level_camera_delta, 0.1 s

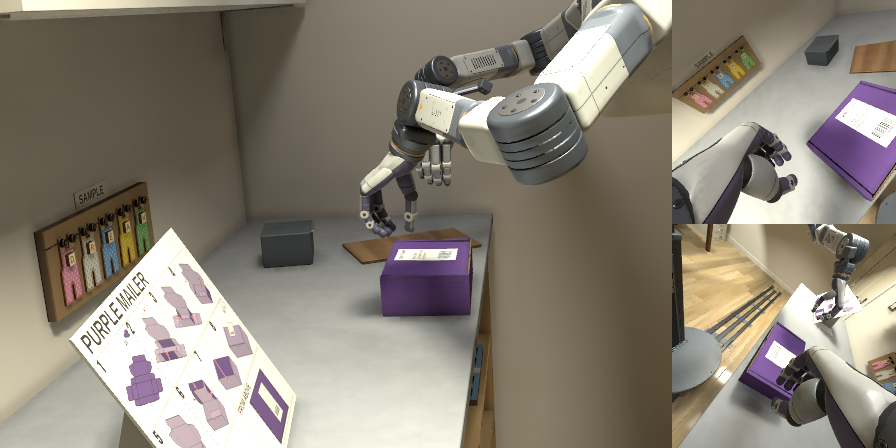R 195 343 1755, 1 100 0, -20 0 -98, 18, tips 15 30 125, 21 63 126, 4 63 125, -13 64 121, -27 66 109. L 77 352 1420, 18 98 7, 87 -13 -48, 20, tips 15 -29 125, 21 -64 126, 4 -64 126, -12 -65 122, -28 -66 109. Base. Camera 1335, -2 23 97, 100 8 0

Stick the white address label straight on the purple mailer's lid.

R502500503500500500501t500500500i500500500m500500501r500501500l500500500 L506494489501501503500t500500500i500500500r500499500
